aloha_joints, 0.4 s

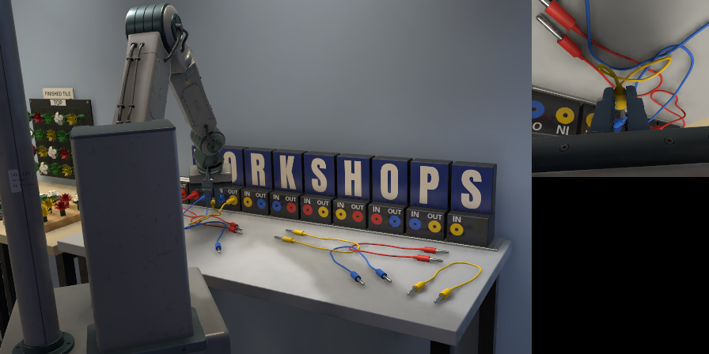R joints 24 29 -6 114 51 14 -64, 565 -237 950, 47 -8 -88, 20 98 1, 12. Torso joints 543. Base. Camera -926 19 1371, 94 -26 -23, -28 -96 -5
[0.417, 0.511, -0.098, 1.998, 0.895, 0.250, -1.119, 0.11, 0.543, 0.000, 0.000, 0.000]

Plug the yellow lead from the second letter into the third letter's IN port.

[-0.021, 0.693, -0.632, 1.883, 0.908, 0.302, -0.467, 0.00, 0.544, 0.000, 0.000, 0.000]
